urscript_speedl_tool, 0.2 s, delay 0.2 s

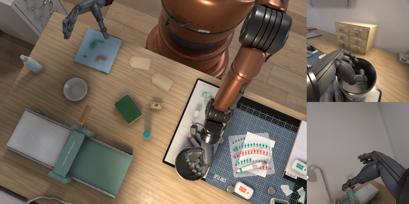R -174 699 322, 9 15 -99, -90 -41 -14, 81, tips 13 -10 103, 18 89 104, 3 90 105, -11 90 102. L 120 983 -21, -68 61 -40, -50 0 86, 15, tips 14 -20 91, 14 -59 92, 5 -37 62, -9 -34 55. Camera 1087, 0 98 20, 100 0 0

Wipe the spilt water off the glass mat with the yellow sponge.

speedl(in_tool([-0.022, -0.014, 0.015, 0.06, -0.02, 0.00]), a=5) # right
rq_move(0) # right
set_thumb([0.000, 0.020, 0.005]) # right
set_index([0.000, -0.010, 0.005]) # right
set_middle([0.000, -0.005, 0.000]) # right
set_ring([0.000, -0.020, 0.000]) # right
speedl(in_tool([0.001, -0.003, -0.019, 0.00, 0.00, 0.00]), a=5) # left
rq_move(205) # left
set_thumb([0.000, 0.000, 0.000]) # left
set_index([0.000, 0.000, 0.000]) # left
set_middle([0.000, 0.000, 0.000]) # left
set_ring([0.000, 0.000, 0.000]) # left
